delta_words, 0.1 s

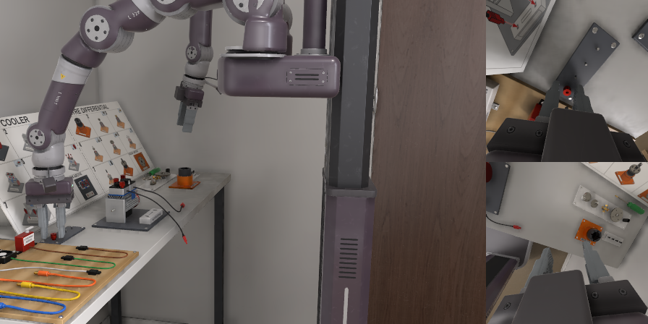R -177 174 1504, -22 96 15, -38 -22 90, 52. L -431 374 1077, 0 100 1, 98 -1 19, 26. Base. Camera 1159, 0 19 98, 100 -1 0

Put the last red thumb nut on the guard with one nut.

R right 0 L right 1 tipaway 0 close 17 B500500500
